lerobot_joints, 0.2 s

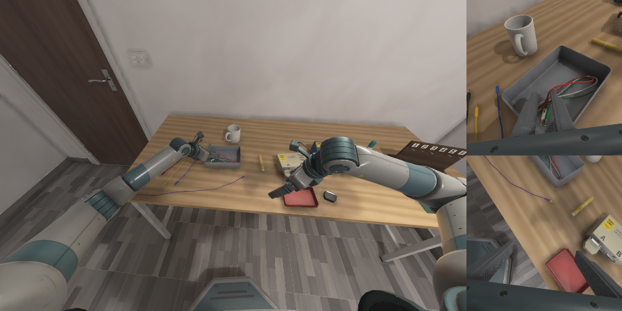R joints 54 56 -57 143 -117 91 36, 472 -213 170, 32 21 -92, 64 -76 6, 128. L joints 48 28 -56 85 -127 50 -1, 770 70 44, 51 -50 -70, -70 -71 0, 25. Torso joints 705. Base. Camera 137 -5 673, 70 -3 -71, -4 -100 0
{"right_j1.pos": 53.9, "right_j2.pos": 55.7, "right_j3.pos": -56.7, "right_j4.pos": 142.7, "right_j5.pos": -116.9, "right_j6.pos": 90.8, "right_j7.pos": 36.2, "right_grip.pos": 100, "left_j1.pos": 47.9, "left_j2.pos": 27.7, "left_j3.pos": -55.9, "left_j4.pos": 84.9, "left_j5.pos": -126.9, "left_j6.pos": 50.0, "left_j7.pos": -0.9, "left_grip.pos": 20, "t1.pos": 705.3, "forward.pos": 0.0, "left.pos": 0.0, "turn_left.pos": 0.0}

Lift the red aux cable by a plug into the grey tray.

{"right_j1.pos": 54.0, "right_j2.pos": 55.7, "right_j3.pos": -56.7, "right_j4.pos": 142.7, "right_j5.pos": -116.9, "right_j6.pos": 90.8, "right_j7.pos": 36.3, "right_grip.pos": 100, "left_j1.pos": 49.2, "left_j2.pos": 31.0, "left_j3.pos": -54.7, "left_j4.pos": 91.0, "left_j5.pos": -125.8, "left_j6.pos": 54.0, "left_j7.pos": 1.7, "left_grip.pos": 20, "t1.pos": 705.4, "forward.pos": 0.0, "left.pos": 0.0, "turn_left.pos": 0.0}
